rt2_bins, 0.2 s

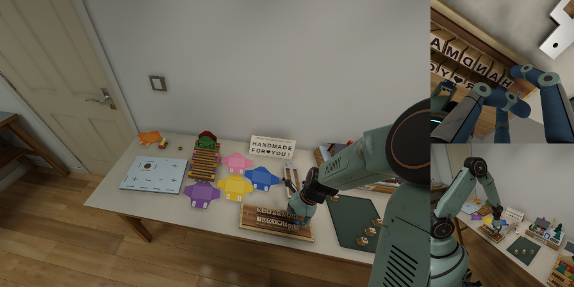R 382 -34 51, -2 3 -100, 7 -100 -3, 33, tips 0 29 102, 19 11 147, -19 10 147. Base. Head 11 44. Camera 52 226 737, 70 14 -70, 19 -98 0

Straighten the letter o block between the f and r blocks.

0 128 128 128 128 128 128 196 128 128 128 128 128 128 127 128 127 128 128 128 128 128
